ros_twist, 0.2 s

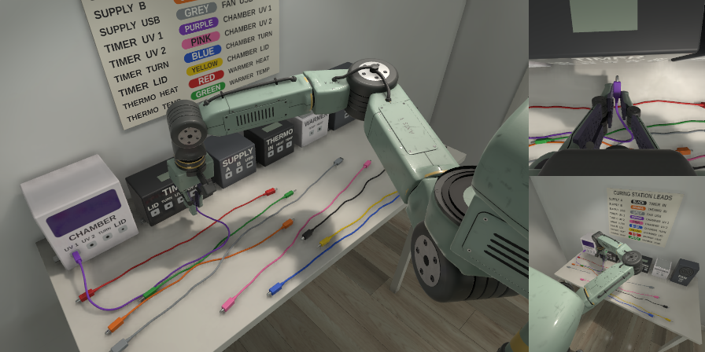R 753 146 65, 20 -1 -98, -4 -100 0, 11. Base. Camera 156 394 647, 61 -48 -63, -63 -77 -3

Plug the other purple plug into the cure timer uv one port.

twist: {linear: {x: 0.018, y: 0.028, z: -0.033}, angular: {x: 0.00, y: -0.03, z: 0.17}}
gripper: {position: 0.000}
cmd_vel: {linear: {x: 0.000, y: 0.000}, angular: {z: 0.00}}
